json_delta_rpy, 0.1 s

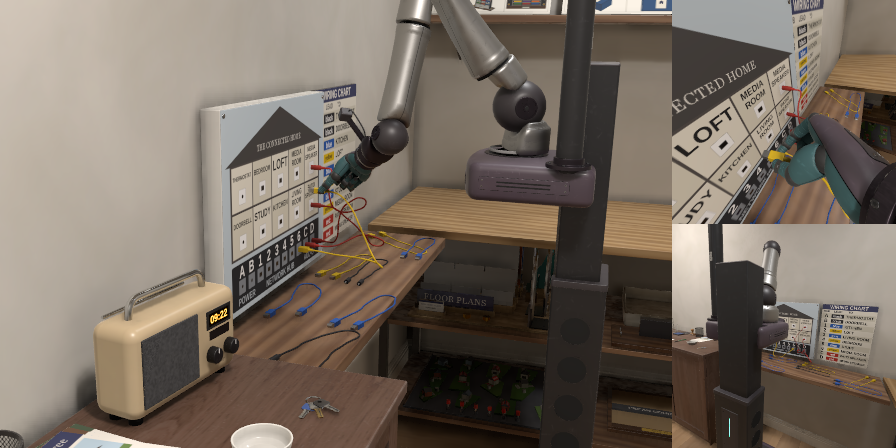R 483 102 281, 68 15 -72, 22 -98 0, 3, tips 17 33 124, 16 57 125, 7 45 63, -10 43 56, -22 42 50. Base. Camera -117 1757 624, 32 -92 -24, -94 -33 1

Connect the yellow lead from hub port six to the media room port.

{"arm": {"position": {"x": 5.6, "y": -15.5, "z": 5.5}, "rotation": {"roll": -0.7, "pitch": -0.2, "yaw": -3.1}, "grip": 0.00, "thumb": {"thumb_x": -0.8, "thumb_y": -2.8, "thumb_z": 1.3}, "index": {"index_x": -0.5, "index_y": 3.9, "index_z": 1.9}}}
